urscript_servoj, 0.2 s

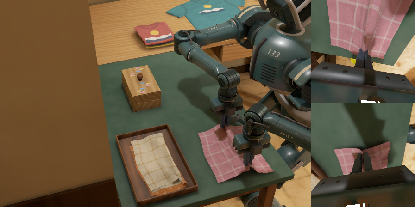R joints 88 -1 -89 104 -92 91 14, 302 92 49, 0 0 -100, -100 -1 0, 7. L joints 79 81 -79 137 89 -92 -34, 307 295 52, 1 0 -100, -100 0 -1, 2. Torso joints 264. Base. Camera 835 1088 1062, -20 -75 -63, -96 28 -3
servoj([1.5387, -0.0170, -1.5532, 1.8140, -1.5996, 1.5934, 0.2485]) # right
rq_move(239) # right
servoj([1.3870, 1.4062, -1.3730, 2.3867, 1.5509, -1.5981, -0.5964]) # left
rq_move(251) # left
set_torso([0.264])
set_base([0.000, 0.000, 0.0000])

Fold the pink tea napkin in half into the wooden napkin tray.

servoj([1.5864, -0.0205, -1.4966, 1.8035, -1.5398, 1.6370, 0.2443]) # right
rq_move(238) # right
servoj([1.4487, 1.3959, -1.3078, 2.3752, 1.6486, -1.6804, -0.5934]) # left
rq_move(255) # left
set_base([0.000, 0.000, -0.0001])
